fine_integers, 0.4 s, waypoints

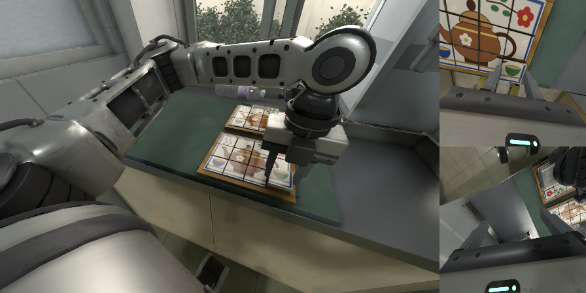R 399 -99 261, 0 0 -100, 0 100 0, 110. L 339 46 51, 0 0 -100, 24 -97 0, 46. Base. Head 34 42. Camera 109 47 299, 61 42 -67, 56 -83 0
39906,-9942,26087,-5,-31404,-7,11000,33887,4586,5123,-31146,-3812,-25,4615,0,0,0,5998,7338

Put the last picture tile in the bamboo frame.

39895,-9947,26088,-5,-31406,-10,11000,33918,4675,4538,-31157,-3791,-33,4011,-11,-3,0,5983,7327
